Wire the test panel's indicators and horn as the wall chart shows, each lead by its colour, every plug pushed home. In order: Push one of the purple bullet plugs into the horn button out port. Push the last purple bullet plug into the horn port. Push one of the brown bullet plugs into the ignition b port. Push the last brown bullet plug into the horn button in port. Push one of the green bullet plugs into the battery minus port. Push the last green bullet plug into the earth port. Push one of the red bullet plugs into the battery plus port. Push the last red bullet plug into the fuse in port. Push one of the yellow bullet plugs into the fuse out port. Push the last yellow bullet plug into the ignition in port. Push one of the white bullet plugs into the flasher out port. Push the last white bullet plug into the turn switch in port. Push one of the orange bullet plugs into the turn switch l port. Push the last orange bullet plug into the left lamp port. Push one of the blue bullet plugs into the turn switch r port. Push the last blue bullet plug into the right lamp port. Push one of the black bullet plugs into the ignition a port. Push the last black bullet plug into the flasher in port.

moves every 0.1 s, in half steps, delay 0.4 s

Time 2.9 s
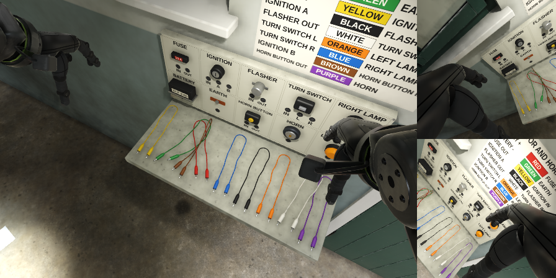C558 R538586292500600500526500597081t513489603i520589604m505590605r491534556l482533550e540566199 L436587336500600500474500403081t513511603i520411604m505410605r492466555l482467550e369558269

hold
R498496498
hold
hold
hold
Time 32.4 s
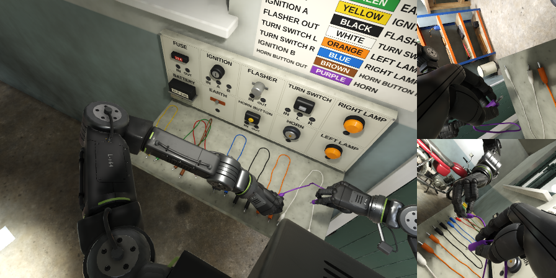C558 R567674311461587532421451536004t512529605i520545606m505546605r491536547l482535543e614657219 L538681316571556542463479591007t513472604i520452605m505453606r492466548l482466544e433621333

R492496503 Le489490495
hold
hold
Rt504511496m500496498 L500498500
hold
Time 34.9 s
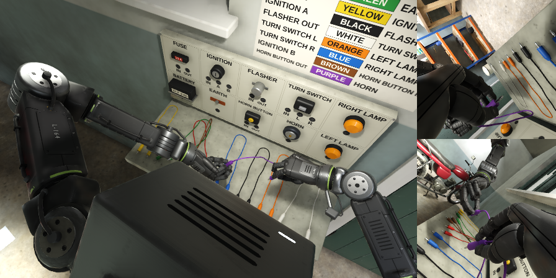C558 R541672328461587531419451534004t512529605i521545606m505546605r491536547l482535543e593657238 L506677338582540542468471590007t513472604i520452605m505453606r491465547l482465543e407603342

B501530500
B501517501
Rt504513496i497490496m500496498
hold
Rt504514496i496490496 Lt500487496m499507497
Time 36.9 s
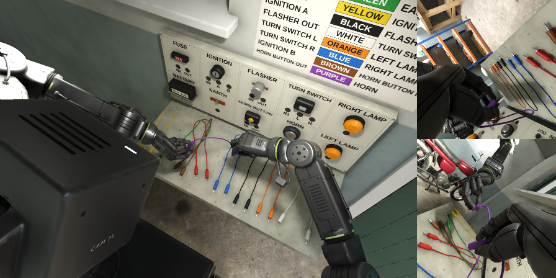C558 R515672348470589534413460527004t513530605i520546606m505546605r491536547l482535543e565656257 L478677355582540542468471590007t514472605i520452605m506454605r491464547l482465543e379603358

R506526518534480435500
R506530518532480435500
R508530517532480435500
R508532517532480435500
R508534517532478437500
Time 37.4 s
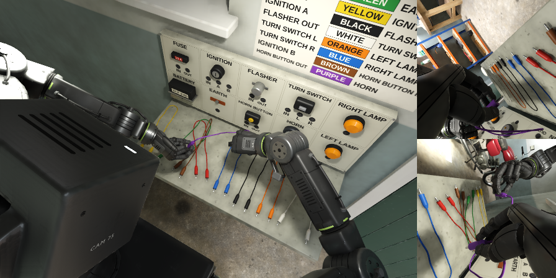C558 R517677353505584553400500508004t512530605i520546606m505546605r491536547l482535543e566652263 L478677355582540542468471590007t513472605i520452605m505454605r491464547l482465543e379603358

R508536519532478437500
R510538519532480435500
R512538521532480435500
R512538521532480435500
R514538523532480435500
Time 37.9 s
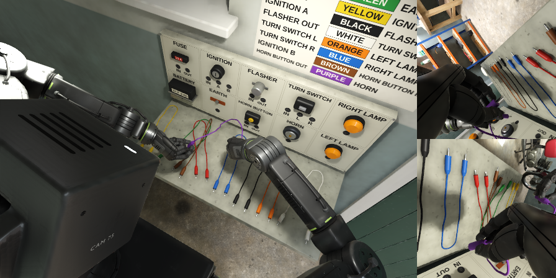C558 R520683358530560574411545499004t512530605i520546606m505546605r491536547l482535543e565652265 L478677355582540542468471590007t513472605i520452605m505454605r491464547l482465543e379603358

R516540525534480435500
R519540528532480437500
R523544536529482443500
R528544544524484452500
R528536546517490468500
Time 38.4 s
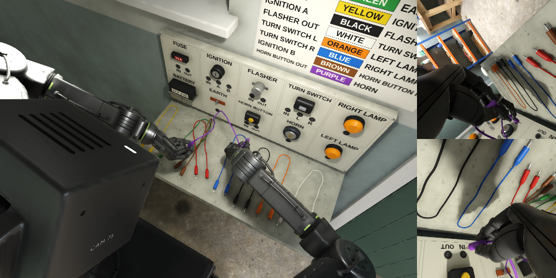C558 R523690364538524589441581503004t512530605i520546606m505546605r491536547l482535543e562655266 L478677355582540542468471590007t513472605i520452605m505454605r491464547l482465543e379603358

R524526540
R516514525
R509506511
Rt502512496i498490496m500497499
Rt502510497i498491497
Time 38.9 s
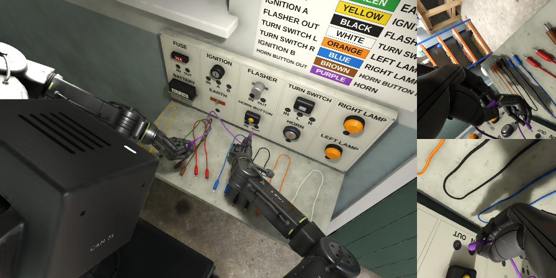C558 R527697373530494595472595514004t512530605i520546606m505546605r491536547l482535543e557660268 L478677355582540542468471590007t513472605i520452605m505454605r491464547l482465543e379603358

hold
hold
R504496502492502503500
R506494503485504507500
R507494505
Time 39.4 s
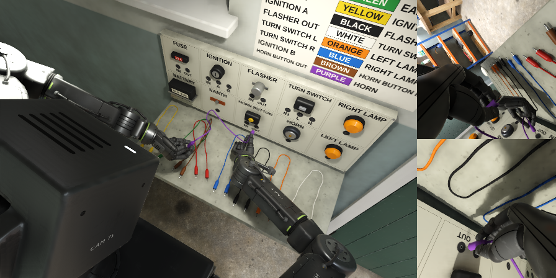C558 R529699376530494595473595515004t512530605i520546606m505546605r491536547l482535543e556660270 L478677355582540542468471590007t513472605i520452605m505454605r491464547l482465543e379603358

R507496505t503511496
R507498507
R507498509
R507498509
R507498509
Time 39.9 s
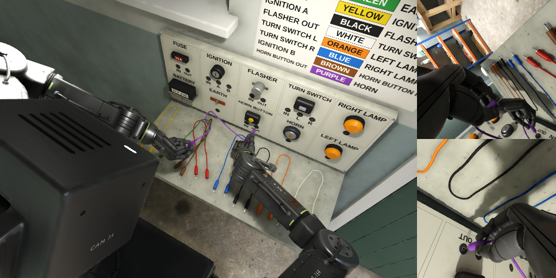C558 R530698377532500595470595510004t512530605i520546606m505546605r491536547l482535543e557658272 L478677355582540542468471590007t513472605i520452605m505454605r491464547l482465543e379603358

hold
Rt502512496
Rt502513496i498490496m500496498
Rt502514495
R504498504500500500500i497490496
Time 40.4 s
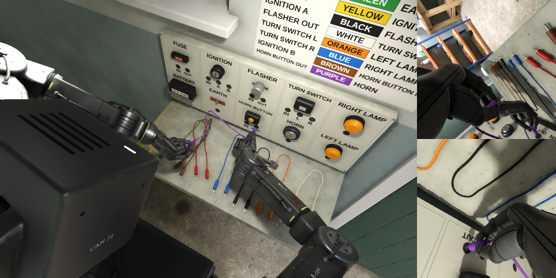C558 R531698379532501595470595509004t512530605i520546606m505546605r491536547l482535543e557657273 L478677355582540542468471590007t513472605i520452605m505454605r491464547l482465543e379603358

Rt503514495
R502498502t502515495i498492497m499494497
hold
hold
R504498504t503519493i497489496m499492496
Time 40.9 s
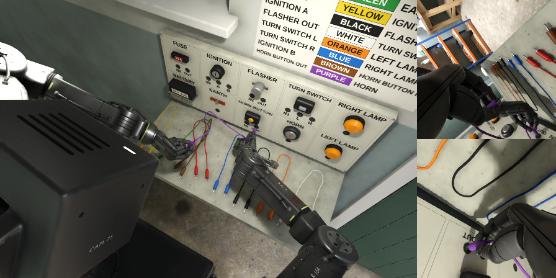C558 R531698379532501595469595509003t511530604i520545606m506546605r491536547l482535543e557657274 L478677355582540542468471590007t513472605i520452605m505454605r491464547l482465543e379603358

R507498507t504520492i496489495m499491496
R509496509t504520492
R509496511
R509496511
R511496515
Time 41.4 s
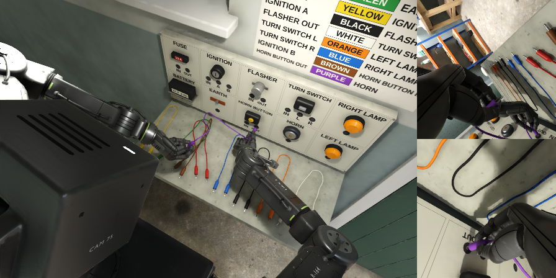C558 R531698379532502595469595509002t511531604i522544606m505546605r491536547l482535543e557657274 L478677355582540542468471590007t513472605i520452605m505454605r491464547l482465543e379603358

R512498517
R514498519
hold
R512498517
hold
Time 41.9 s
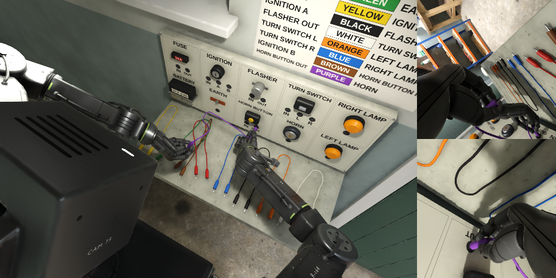C558 R532698381532502595469595509000t510533603i521546606m504545605r491536547l482535543e556656275 L478677354582539542468471590007t513472605i520452605m505454605r491464547l482465543e379603358

hold
hold
R507498509
R504498502t505514495i497491497m501494497r500500501
R500498496t504504498i499499498m501501499r500500503l500500502
R500498496t504492501i499508500m501509501r500498506l501498506
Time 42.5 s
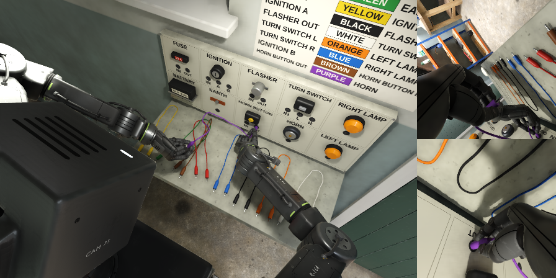C558 R533698382532502595469595508000t509534603i521545606m504545605r491536547l482535543e556656276 L478677354582539542468471590007t513472605i520452605m505454605r491464547l482465543e379603358

R500500496t503489501i500510500m501510501r500498507l500499504
R497500492t503488501i500510499m501511501r500499506
R495498484t501493500i499505499r501499504l500500501
R487494467t500498500m500502499r501500503
R477488448498500502500i499500500m500499500l500500501
R457472428493504515500r500501500l500500502
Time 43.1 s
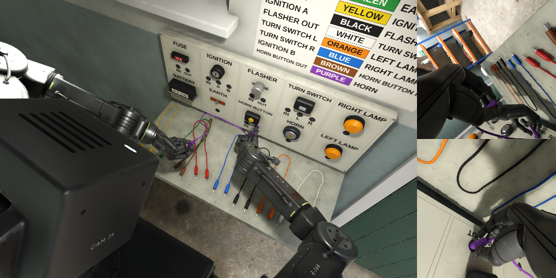C558 R533698382532502595470595509016t513526604i521554606m505554605r491534553l482533547e556656275 L478677355582540542468471590007t513472605i520452605m505454605r491464547l482465543e379603358

R442454413486510527500r499500499
R436446419480516544500t500501500
R442444437473520557500i500499500 Lt498487496i499505498
R450448454470522563500
R455450464468522567500
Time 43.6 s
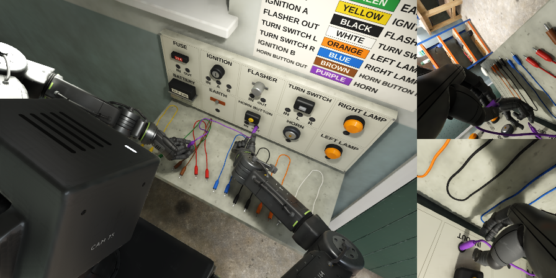C558 R529697374532503595468594508023t513522604i520557605m505557605r492534557l482533549e559657271 L478677355582540542468471590007t513472605i520452605m505454605r491464547l482465543e379603358

R457450468468522567500
R459450470466522567500
R457448474466522567500
R458448476466522567500 Lt501486496
R458450480468524569500
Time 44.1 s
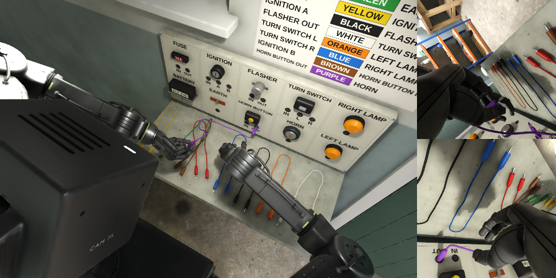C558 R517686360537538585431572498021t513523604i520556605m506556605r491534556l482533550e562655268 L478677355582540542468471590007t512473605i519453605m505453605r491464547l482465543e379603358

R460452480468524569500
R460454484468524569500
R463456485468522567500
R463458487468522567500
R463460489468522567500
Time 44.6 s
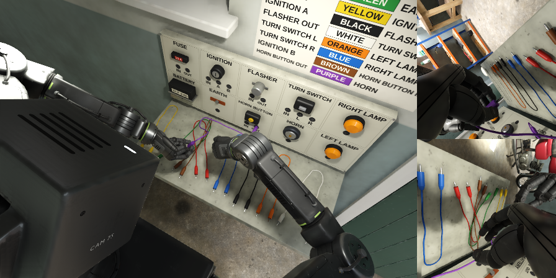C558 R507677354523572566405531499021t513523604i520556605m506556605r491534556l482533550e562653270 L478677355582540542468471590007t512472605i519452605m505453605r491464547l482465543e379603358

R463464491468522567500
R463468493468522567500
R459470496470520563500
R456474500475518555500
R452482504481512538500
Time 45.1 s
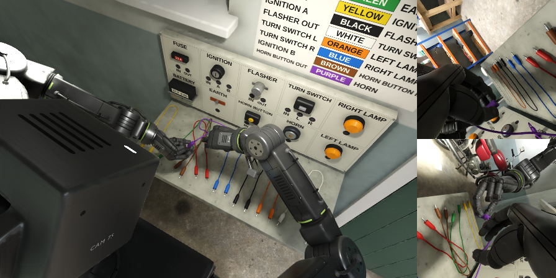C558 R498669351492589545402484514021t513523604i520556605m506556605r491534556l482533550e560656270 L478677355582540542468471590007t512472605i519452605m505453605r491464547l482465543e379603358

R457492508490508521500
R470496507
hold
R494498499
hold
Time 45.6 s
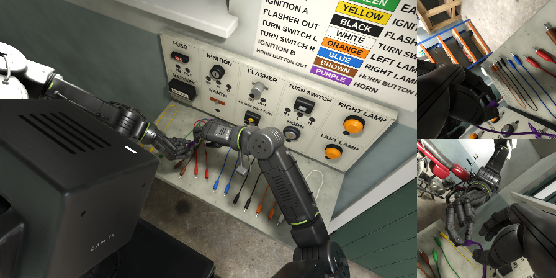C558 R488664351462587531418453532021t513523604i520556605m506556605r491534556l482533550e554662269 L478677355582540542468471590007t512472605i519452605m505453605r491464547l482465543e379603358

hold
hold
R498508502498498502500
R494516505
R491526509494496505500
R487530511495496507500
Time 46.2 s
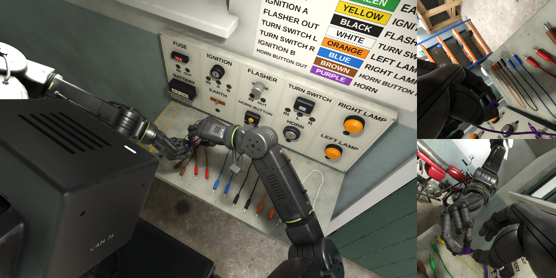C558 R485663352460587530419451534021t513523604i520556605m506556605r491534556l482533550e552663271 L478677355582540542468471590007t512472605i519452605m505453605r491464547l482465543e379603358

R485534513494496505500
R483534512
R487528507
R490520503t500502500i500499500m500497500
R494510501t500504500i500497500m500495500
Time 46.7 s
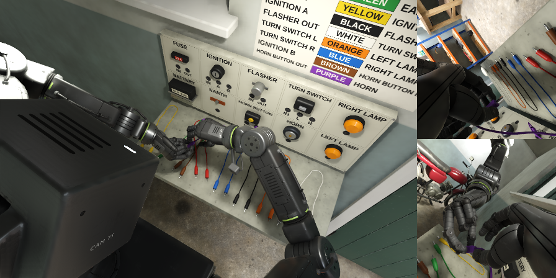C558 R484667353458586527420450533021t513523604i520556605m506556605r491534556l482533550e550664272 L478677355582540542468471590007t512472605i519452605m505453605r491464547l482465543e379603358

R498506500m500495500
Rt500504500i500496500m500495500
Rt500504500i500496500m500495500
Ri500496500m500494500
Rt500504500i500496500m500494500
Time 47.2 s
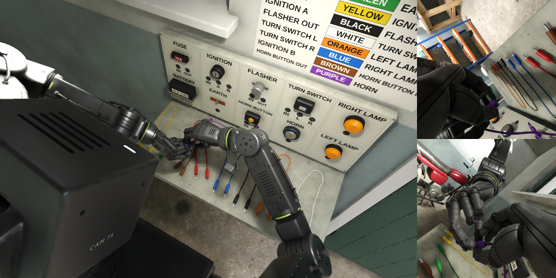C558 R481673355457586525420450533019t513524604i520555605m506555605r491534556l482533550e547666273 L478677355582540542468471590007t512472605i519452605m505453605r491464547l482465543e379603358

Rt499500500i500496501m500494500
Ri500496500m500499499
Ri500495500
Rt500505499i500498499m499496498
Rt501510497i499497498m499494498r500500498l501500499
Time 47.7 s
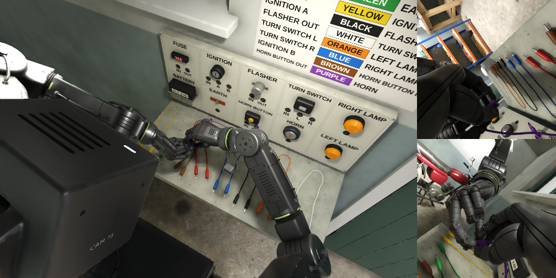C558 R481673356457587525420450533008t513528605i520549605m506546606r491534556l482533550e547666273 L478677355582540542468471590007t513472605i519452605m505453605r491464547l482465543e379603358

Rt501505499i499499499m500497499r500500499
Rt500499500i500500501m501501500r500500501l500500501
Rt500498500i500501501m501503500r500500501l500500501
Rt500497500i500502500m500503500
Rt500497500i500502499m500503500
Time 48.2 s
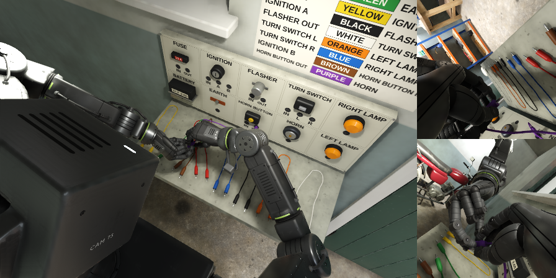C558 R481673356457587526420450533006t512527605i520546605m505544606r491534556l482533550e547666273 L478677355582540542468471590007t513472605i519452605m505453605r491464547l482465543e379603358

Rt500496500i500503500m500503500
Rt500496500i500507500m500508500
Rt500499500 Lt501486495m499508496
Rt500501500
hold
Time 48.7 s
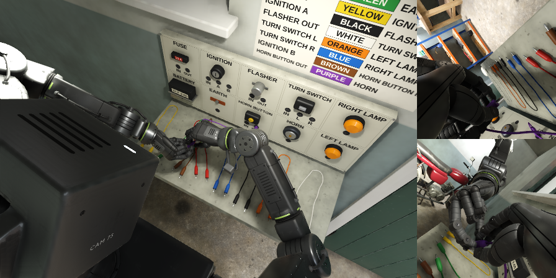C558 R481673356457587526420450533010t512525605i520548606m506547606r491534556l482533550e547666273 L478677355582540542468471590007t513472605i519452605m505453605r491464547l482465543e379603358

R500498496
hold
Rt500507500i500493500m499494500
R502500496
Ri500493500m500494500
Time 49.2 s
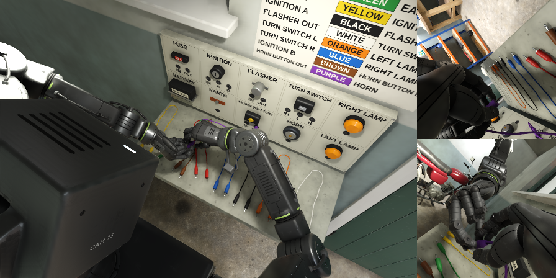C558 R481673356457587526420450533020t512523605i520555606m506555606r491534556l482533550e547666273 L478677355582540542468471590007t513472605i520452605m505453605r491464547l482465543e379603358

Rt500507499i500492499m500494499
R500498496t501507499i500493499m500494499
Ri500498499m500496499
Rt501507498i499497499m500498499r500500499
Rt502512496i498495498m500497498r500500498l500500498
Rm500496498r500500497l501500498
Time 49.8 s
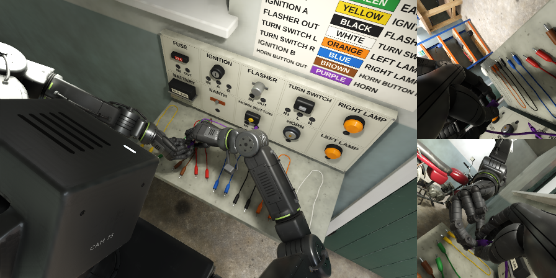C558 R481673355457587526420450533008t512528605i520548606m505548606r491534556l482533550e547666273 L478677355582540542468471590007t513472605i519452605m505454605r491464547l482465543e379603358

hold
Rr500500498l501500498
Rr500500498
hold
Rm499495498r500500498l500500498 Lt500487496m500507497
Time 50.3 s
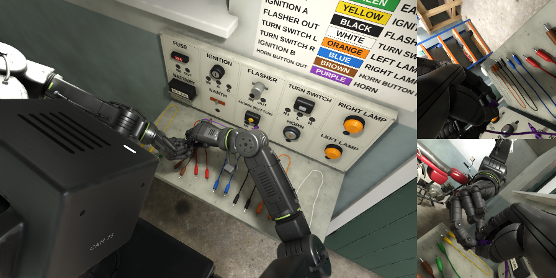C558 R481673355457587526420450533005t511530605i520546606m505547606r491534554l482533549e547666273 L478677355582540542468471590007t513472605i519452605m505454605r491464547l482465543e379603358

hold
Rt503510497r500500498l500500498
hold
Rm500496498r500501498l500501498
Lt500490497i500504499m500505498
Lt500497499i500501499m500502499
Lt500501500i500499500m500499500
Rr500501499l500501499 Lt500501500i500498500m500499500
Lt500501500i500498500m500498500
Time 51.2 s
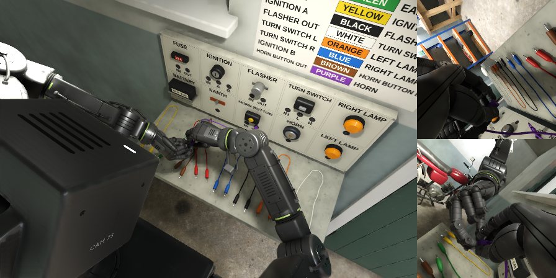C558 R481673355457587526420450533005t512530605i520546606m505547605r492533550l482533545e547666273 L478677355582540542468471590007t513472605i519452605m505454605r491464547l482465543e379603358

Lt500502500i500497500m500497500
Lt500505500i500494500m500492500r500501501l500500501
Rr500501499 Lm500491500r500502503l501502502
Lt500502499r500501505l500501504
Lm500498501l500501503
